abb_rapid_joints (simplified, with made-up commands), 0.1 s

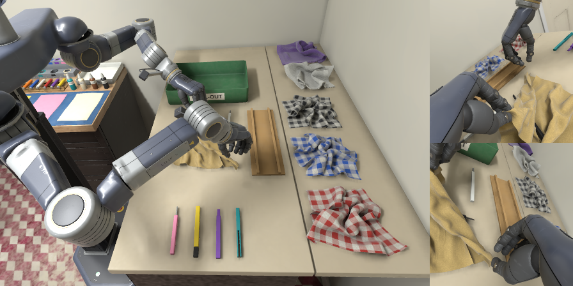R joints 34 84 -77 74 92 -65 -19, 587 -90 71, 0 0 -100, 56 83 0, 10, tips 16 37 123, 21 60 125, 4 63 125, -13 63 121, -28 65 109. L joints 55 84 -89 121 51 -48 57, 475 65 93, 18 -32 -93, -88 38 -30, 0, tips 17 -40 125, 23 -53 127, 8 -50 126, -12 -47 122, -27 -49 109. Torso joints 562. Base. Camera 602 -637 641, -7 71 -70, 100 4 -7
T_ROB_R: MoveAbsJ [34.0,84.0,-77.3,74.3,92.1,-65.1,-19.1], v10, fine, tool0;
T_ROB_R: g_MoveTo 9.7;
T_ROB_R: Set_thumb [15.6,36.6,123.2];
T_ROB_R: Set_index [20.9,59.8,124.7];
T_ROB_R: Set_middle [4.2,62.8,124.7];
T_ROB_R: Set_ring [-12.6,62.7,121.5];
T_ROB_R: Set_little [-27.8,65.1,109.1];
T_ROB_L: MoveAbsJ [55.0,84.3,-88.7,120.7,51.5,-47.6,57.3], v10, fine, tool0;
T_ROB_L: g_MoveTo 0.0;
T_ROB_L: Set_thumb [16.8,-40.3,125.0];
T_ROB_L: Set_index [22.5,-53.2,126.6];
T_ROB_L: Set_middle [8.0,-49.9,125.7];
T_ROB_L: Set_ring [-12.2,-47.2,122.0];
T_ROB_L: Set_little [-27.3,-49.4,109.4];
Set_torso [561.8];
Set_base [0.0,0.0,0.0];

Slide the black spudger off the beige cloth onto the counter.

T_ROB_R: MoveAbsJ [29.7,83.4,-76.7,72.0,93.2,-65.9,-22.9], v200, fine, tool0;
T_ROB_R: g_MoveTo 15.2;
T_ROB_R: Set_thumb [15.4,31.2,123.6];
T_ROB_R: Set_index [20.8,62.3,125.1];
T_ROB_R: Set_middle [4.2,62.0,124.9];
T_ROB_R: Set_ring [-12.6,62.6,121.5];
T_ROB_R: Set_little [-27.7,65.0,109.1];
T_ROB_L: MoveAbsJ [57.8,77.1,-90.5,124.4,38.3,-47.2,62.2], v300, fine, tool0;
T_ROB_L: g_MoveTo 0.5;
T_ROB_L: Set_thumb [20.4,-80.3,102.3];
T_ROB_L: Set_index [18.2,-27.6,113.9];
T_ROB_L: Set_middle [5.4,-38.7,119.6];
T_ROB_L: Set_ring [-12.2,-47.9,121.2];
T_ROB_L: Set_little [-27.2,-49.4,109.4];
